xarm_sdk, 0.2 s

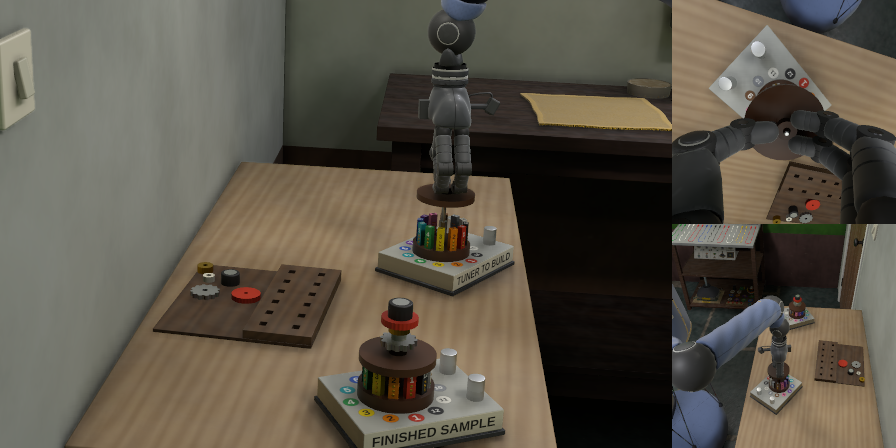R 645 -197 149, -3 8 -100, -12 99 8, 11, tips 0 -17 158, 15 16 160, -15 16 160. Base. Camera 789 1602 718, 2 -94 -33, -100 -3 4
arm.set_servo_cartesian([645.0, -196.5, 148.5, 175.4, -1.0, -172.9])
arm.set_gripper_position(62)
arm.move_thumb(0.0, -17.5, 157.6)
arm.move_index(15.2, 16.4, 160.4)
arm.move_middle(-15.2, 16.0, 159.7)
base.move(0.0, 0.0, 0.0)

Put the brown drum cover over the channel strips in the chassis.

arm.set_servo_cartesian([644.4, -197.6, 133.7, 175.3, -1.0, -172.9])
arm.set_gripper_position(0)
arm.move_thumb(0.0, -12.5, 155.6)
arm.move_index(15.2, 8.4, 155.5)
arm.move_middle(-15.2, 9.9, 156.7)
base.move(-0.1, -0.1, 0.0)
